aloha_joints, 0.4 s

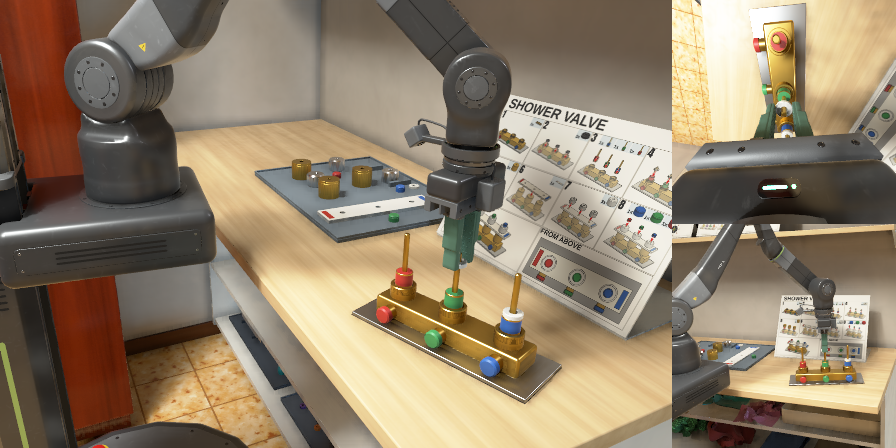R joints 36 50 83 0 47 28, 449 -360 929, 0 0 -100, 90 44 0, 24. Torso joints 539. Base. Camera 53 -951 1258, 33 86 -38, 94 -34 2
[0.622, 0.867, 1.457, -0.001, 0.816, 0.496, 0.21, 0.539, 0.000, 0.000, 0.000]

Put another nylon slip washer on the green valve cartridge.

[0.622, 0.940, 1.463, -0.001, 0.735, 0.496, 0.15, 0.539, 0.000, 0.000, 0.000]
